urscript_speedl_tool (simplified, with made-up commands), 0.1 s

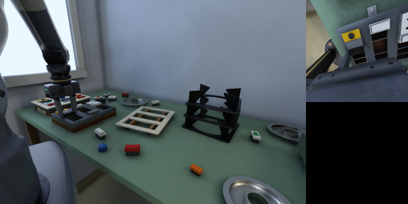R -348 232 550, 0 100 0, 55 0 84, 44. Base. Camera 1085, 0 32 95, 100 -1 0

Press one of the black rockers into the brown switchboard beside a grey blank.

speedl(in_tool([0.000, 0.000, 0.000, 0.00, 0.00, 0.00]), a=5)
rq_move(182)
set_base([0.000, 0.000, 0.00])
